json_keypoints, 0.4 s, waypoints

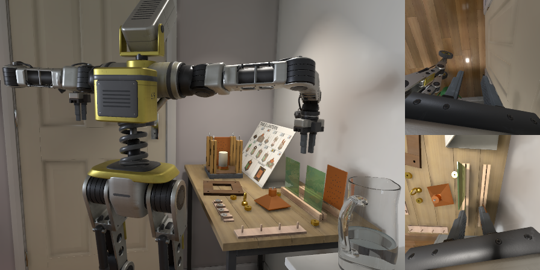R 279 -580 989, 0 0 -100, 66 -75 0, 28. L 297 455 1071, 0 0 -100, 99 13 0, 39. Base. Camera -884 -468 1199, 96 26 -14, 26 -97 2
{"right": {"points": [279.2, -580.0, 1109.2, 263.4, -561.4, 989.2, 295.2, -597.6, 989.1]}, "left": {"points": [296.8, 455.0, 1190.7, 326.1, 458.8, 1070.8, 267.9, 450.9, 1070.7]}, "base": [0.0, 0.0, 0.000]}

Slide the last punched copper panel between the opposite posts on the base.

{"right": {"points": [203.0, -671.0, 1096.5, 192.1, -647.6, 976.5, 214.6, -694.0, 976.5]}, "left": {"points": [296.7, 454.9, 1190.7, 326.0, 458.7, 1070.8, 267.9, 450.9, 1070.7]}}
